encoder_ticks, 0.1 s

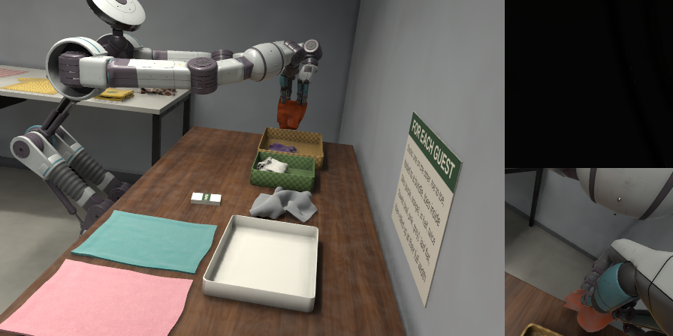R joints 127 -4 -72 45 102 -76 -42, 864 267 988, 0 -2 -100, 1 100 -2, 0, tips 21 47 154, 30 66 154, 5 63 155. L joints 124 27 -59 38 102 -99 -74, 944 263 990, 0 0 -100, 0 100 0, 0, tips 22 -45 154, 30 -64 155, 6 -64 155. Torso joints 291. Base. Camera 994 -1915 1402, -11 94 -33, 99 14 9
3491,2000,1228,2558,3207,1179,1572,0,21,47,154,30,66,154,5,63,155,3457,2350,1372,2477,3210,921,1202,0,22,-45,154,30,-64,155,6,-64,155,291,0,0,2048

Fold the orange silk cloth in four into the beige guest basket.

3489,2014,1182,2578,3241,1215,1570,0,23,64,148,30,56,150,6,56,152,3439,2356,1371,2490,3207,935,1198,0,23,-64,148,29,-51,150,7,-58,152,291,0,0,2048
